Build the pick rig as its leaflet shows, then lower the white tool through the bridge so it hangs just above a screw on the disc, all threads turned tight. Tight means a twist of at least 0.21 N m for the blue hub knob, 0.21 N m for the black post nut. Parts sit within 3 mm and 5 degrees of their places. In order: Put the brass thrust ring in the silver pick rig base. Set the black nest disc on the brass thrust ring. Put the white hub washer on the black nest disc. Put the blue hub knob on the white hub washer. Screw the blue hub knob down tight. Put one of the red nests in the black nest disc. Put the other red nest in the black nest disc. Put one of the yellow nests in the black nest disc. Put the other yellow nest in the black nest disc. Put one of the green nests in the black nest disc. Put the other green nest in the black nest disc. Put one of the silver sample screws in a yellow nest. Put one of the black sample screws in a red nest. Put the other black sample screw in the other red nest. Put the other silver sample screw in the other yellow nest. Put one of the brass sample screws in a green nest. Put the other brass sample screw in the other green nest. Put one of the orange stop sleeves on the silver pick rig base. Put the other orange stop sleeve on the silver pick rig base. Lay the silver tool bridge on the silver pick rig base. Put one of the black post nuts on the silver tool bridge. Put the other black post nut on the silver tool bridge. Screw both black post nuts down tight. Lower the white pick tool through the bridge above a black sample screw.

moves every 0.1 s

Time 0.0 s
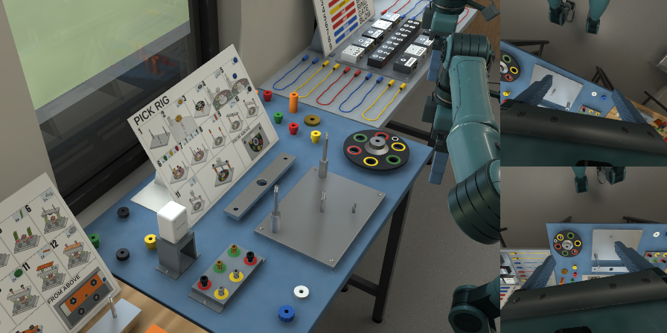C539 R595659524500600500466500406110e653616570 L581668453500600500466500406110e569625379

hold
R500503500 L500503500
R500510500e500509500 L500510500e500509500
R500518500e500518500 L500518500e500518500
R500521500e500522500 L500521500e500522500
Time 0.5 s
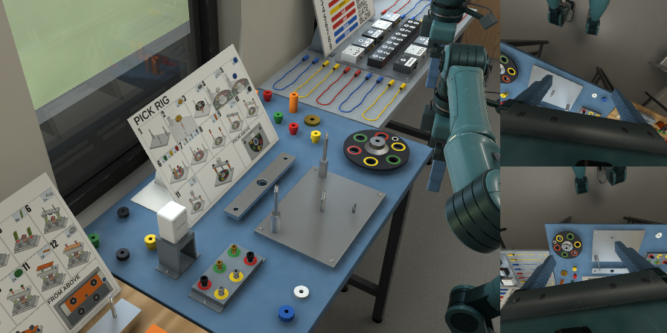C539 R595665524500600500466500406110e653620570 L581674453500600500466500406110e569629379

R500519500e500521500 L500519500e500520500
R500514500e500516499 L500514500e501515500
Le500507500
hold
hold
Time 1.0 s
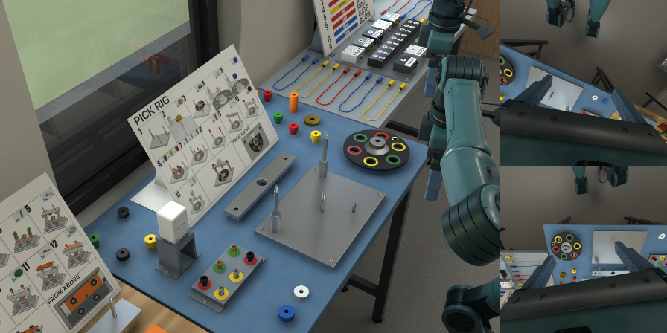C539 R595669524500600500466500406110e653626570 L581678453500600500466500406110e569635379

hold
hold
B502500499
B510503493
B523506483
B537510473
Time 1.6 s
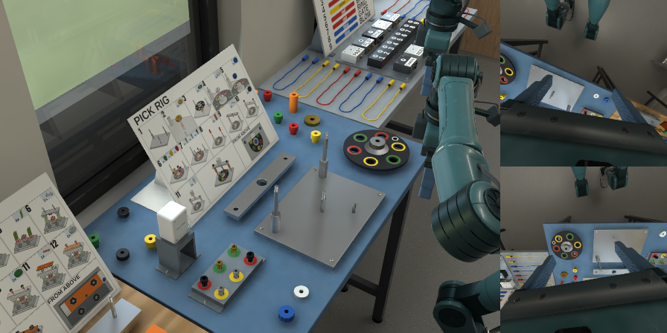C539 R594669525499600500465500406110e651626571 L579678454500600500464500407110e563635382

B548512466
B556514461
B557514460
B555514461
B549513464
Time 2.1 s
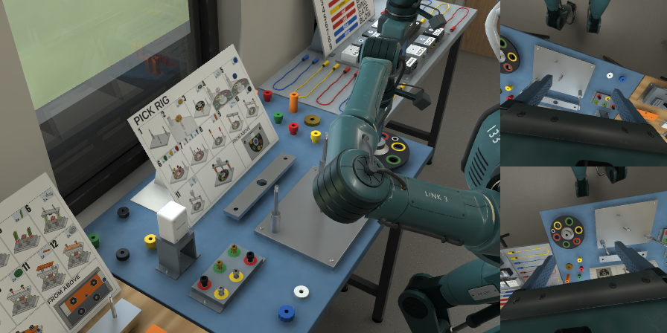C539 R574669540500600500452500413110e639626576 L549678472500600500451500413110e526635401

B539510471
B526506481
B511503492
hold
hold
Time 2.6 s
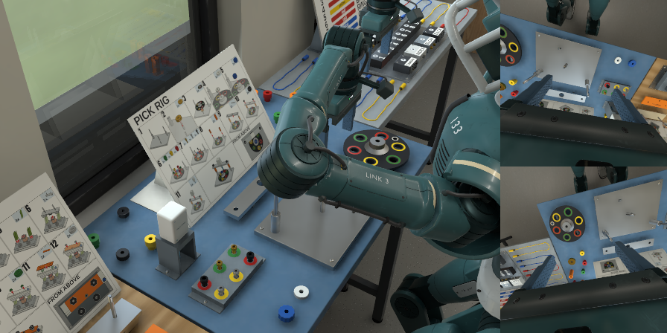C539 R567670547500600500446500416110e635626579 L538678481500600500446500416110e510635411

hold
hold
hold
hold
R498503505500501500500 L498504495
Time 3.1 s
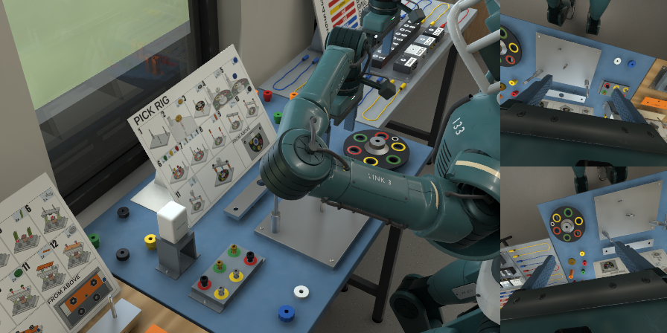C539 R568669546500600500446500416110e635626579 L539678481500600500446500416110e511635411

R494509511500502500460 L496510490500500500460
R490519518500502500460 L493522484500500500460
R487528524500503500460 L491533479500500500460
R485534528500504500465 L489540475500500500460
R485537530500504500500e495515507 L488542473500501500460e501524468
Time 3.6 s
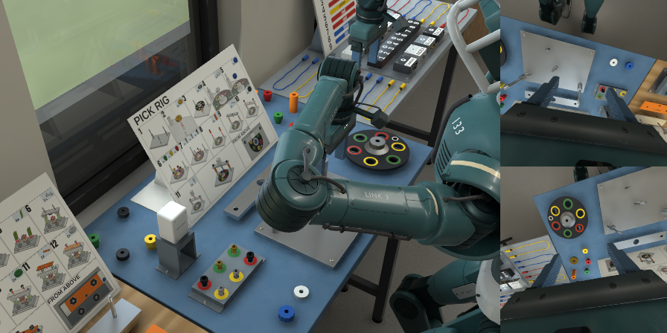C539 R562680557500600500442500418080e633632582 L534691472500600501446500416083e509644400

R485538531500504500500e494514506 L489543472500501500464
R484537531501505501500 L489543472
R484538531501505501500 L489544472
R484537530500504500500 L489543473
R484537531500504500500 L489543473
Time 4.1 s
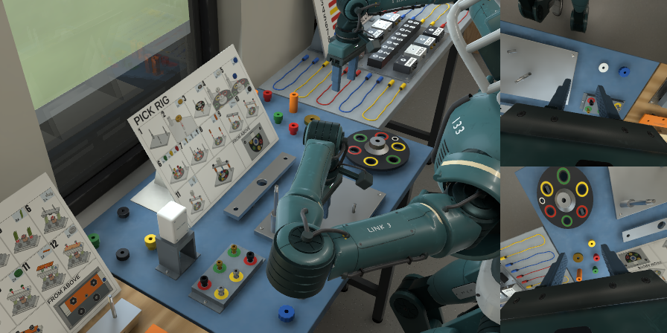C539 R554701573500600500436500423063e628641585 L528715457500600501445501416047e512658382

R484536530501504501500 L488542473
R484537531501504500500 L489542473
R484537530500505500500e482516499 L490539475499501500500
R484538531500505501500e481517498 L492531482
R483537531501504501500 L495521489500500501500
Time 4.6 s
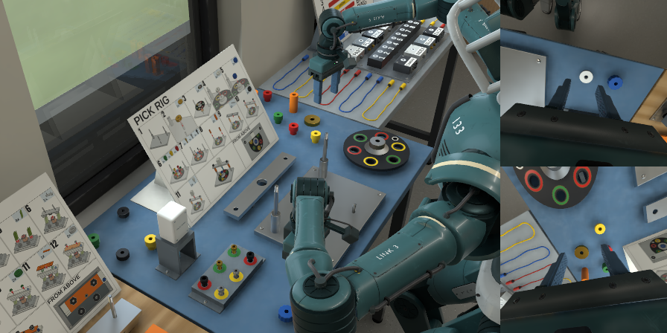C539 R546721590500600499429500429063e619651585 L522736444500600500444500417047e520667370

R484536530501504500500 L499511495
R485534527500504501500
R489527519500503501500 L500500500
R494518510
R497509503
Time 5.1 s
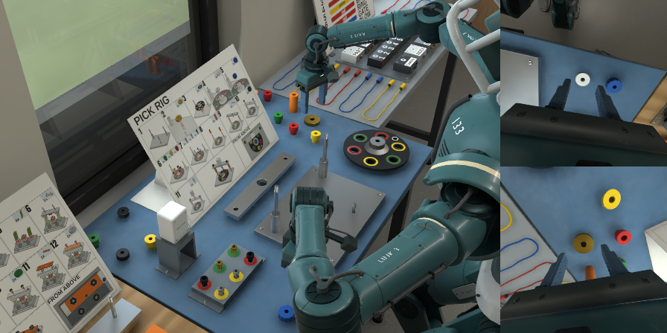C539 R540737602500600500425500433063e610662583 L521739443500600501445500417047e521668369

hold
R499500500
hold
R500501500
R500506500
R500513500
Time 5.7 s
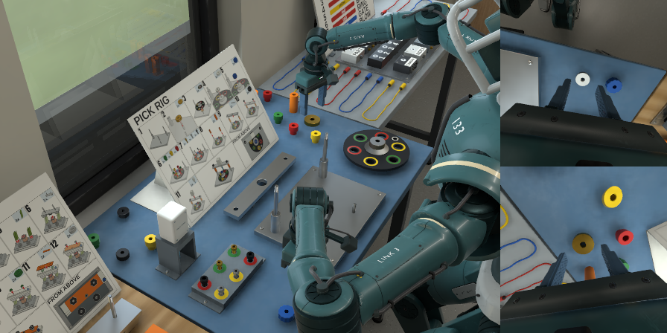C539 R539739602499600500426499433063e609663583 L521738443500600501445500417047e521668369

R500519499
R501522499
R501518500
R501513500
R500506500
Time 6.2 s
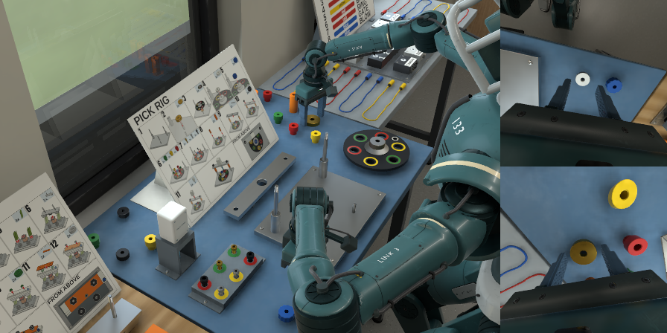C539 R540748602499600500426499433063e608668582 L521738443500600501445500417047e520668369

hold
R500500500
R500500500500500500471
hold
hold
